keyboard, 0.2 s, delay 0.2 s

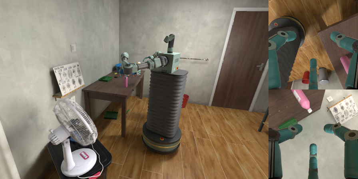R 177 337 2076, -81 55 -20, -42 -78 -46, 51, tips 0 -34 147, 29 17 147, -29 17 147. L -102 437 1610, 0 100 0, -99 0 15, 80, tips 0 48 147, 41 -24 147, -42 -24 146. Base. Camera 1443, 1 35 94, 100 -4 0

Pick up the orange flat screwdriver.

R> w1 L> w1 B 10 -24 0.1
